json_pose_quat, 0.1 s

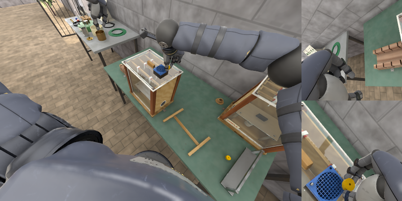R 555 95 1081, 0 0 -100, 98 -18 0, 15, tips 13 29 124, 24 59 125, 7 59 125, -10 41 57, -21 41 52. L 549 440 1223, 0 32 -95, -100 0 0, 16, tips 15 -25 124, 16 -68 126, 6 -43 74, -10 -40 66, -21 -39 59. Base. Head 21 56. Camera 117 26 1418, 52 20 -83, 36 -93 0
{"right": {"position": [0.555, 0.095, 1.081], "rotation": [0.002, -0.768, -0.640, -0.001], "gripper": 0.015, "thumb": [0.013, 0.029, 0.124], "index": [0.024, 0.059, 0.125], "middle": [0.007, 0.059, 0.125], "ring": [-0.010, 0.041, 0.057], "little": [-0.021, 0.041, 0.052]}, "left": {"position": [0.549, 0.440, 1.223], "rotation": [0.114, -0.697, 0.699, 0.112], "gripper": 0.016, "thumb": [0.015, -0.025, 0.124], "index": [0.016, -0.068, 0.126], "middle": [0.006, -0.043, 0.074], "ring": [-0.010, -0.040, 0.066], "little": [-0.021, -0.039, 0.059]}, "base": [0.000, 0.000, 0.000], "head": [0.365, 0.985]}

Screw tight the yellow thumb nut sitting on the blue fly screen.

{"right": {"position": [0.554, 0.095, 1.080], "rotation": [0.002, -0.826, -0.564, -0.001], "gripper": 0.000, "thumb": [0.019, 0.057, 0.113], "index": [0.021, 0.045, 0.119], "middle": [0.005, 0.045, 0.118], "little": [-0.021, 0.042, 0.051]}, "left": {"index": [0.015, -0.068, 0.126], "middle": [0.006, -0.043, 0.073], "little": [-0.021, -0.039, 0.060]}, "head": [0.363, 0.984]}
